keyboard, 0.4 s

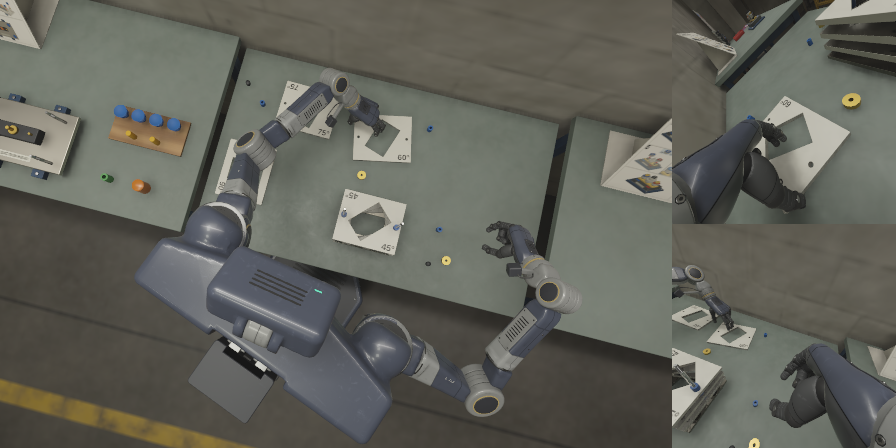R 407 987 74, -41 91 11, 26 0 96, 19, tips 15 23 124, 15 70 125, 7 43 74, -10 41 66, -22 39 60. L 100 1230 470, 0 100 0, -93 0 36, 81, tips 15 1 125, 23 -95 126, 6 -95 125, -10 -40 66, -21 -39 60. Base. Camera 1278, 0 99 11, 100 0 0

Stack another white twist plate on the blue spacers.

R> x1 L> f30 w1
